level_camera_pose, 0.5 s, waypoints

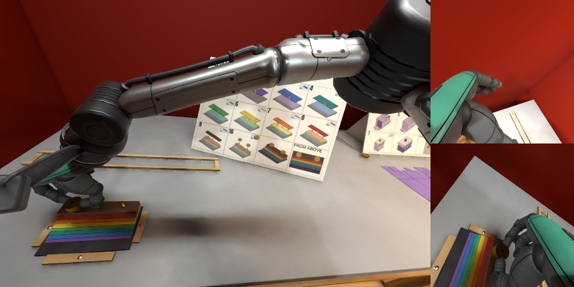R -220 280 155, 1 100 0, -100 1 8, 8, tips 18 30 106, 18 63 107, 7 45 63, -10 43 56, -22 41 51. L -335 -81 -134, 20 36 91, 98 -10 -18, 96, tips 15 12 123, 21 -106 124, 4 -106 125, -13 -107 122, -28 -104 102. Base. Head -20 14. Camera 305, 7 57 82, 99 -13 0
R445570289501600500400501508008t500500500i500500500m500500500r500500500l500500500 L416480216520536591598490482096t500500500i500500500m500500500r500500500l500500500 B500500500 E500500

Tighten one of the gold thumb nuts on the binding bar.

R445570288501600500443500582000t501503498i500496498 E501500
